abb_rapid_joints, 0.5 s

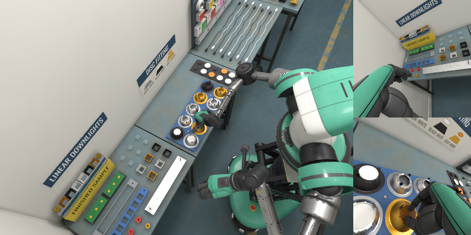R joints 52 45 -70 110 26 -106 115, 455 -215 54, 1 1 -100, 51 -86 0, 2, tips 14 35 123, 16 60 125, 6 44 71, -10 40 63, -22 39 57. L joints 76 61 -35 128 73 -106 53, 408 222 387, 0 0 -100, -100 0 0, 96, tips 15 12 123, 21 -106 124, 4 -106 125, -13 -107 122, -28 -104 102. Torso joints 290. Base. Camera 488 451 1318, 7 -49 -87, -100 -2 -7
T_ROB_R: MoveAbsJ [52.4,45.1,-69.9,110.5,26.4,-106.3,115.4], vmax, fine, tool0;
T_ROB_R: g_MoveTo 1.9;
T_ROB_R: Set_thumb [13.9,34.7,123.0];
T_ROB_R: Set_index [15.7,59.7,124.7];
T_ROB_R: Set_middle [6.4,43.7,70.9];
T_ROB_R: Set_ring [-9.7,40.5,63.3];
T_ROB_R: Set_little [-21.7,39.1,57.3];
T_ROB_L: MoveAbsJ [76.2,61.5,-35.4,128.4,73.2,-106.4,52.6], vmax, fine, tool0;
T_ROB_L: g_MoveTo 96.0;
T_ROB_L: Set_thumb [15.1,12.0,123.1];
T_ROB_L: Set_index [21.1,-105.7,124.2];
T_ROB_L: Set_middle [4.0,-106.2,125.3];
T_ROB_L: Set_ring [-12.5,-106.9,121.5];
T_ROB_L: Set_little [-28.1,-104.4,102.2];
Set_torso [289.7];
Set_base [0.0,0.0,0.0];

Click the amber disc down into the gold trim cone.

T_ROB_R: MoveAbsJ [54.0,45.5,-70.4,111.3,28.0,-108.0,115.0], vmax, fine, tool0;
T_ROB_R: g_MoveTo 27.4;
T_ROB_R: Set_thumb [15.1,16.6,124.5];
T_ROB_R: Set_index [15.0,76.7,125.7];
T_ROB_R: Set_middle [6.4,43.7,72.3];
T_ROB_R: Set_ring [-9.7,40.5,65.1];
T_ROB_R: Set_little [-21.1,39.5,59.0];
T_ROB_L: MoveAbsJ [76.3,61.4,-35.5,128.2,73.1,-106.4,52.5], vmax, fine, tool0;
Set_base [0.4,-0.1,0.0];
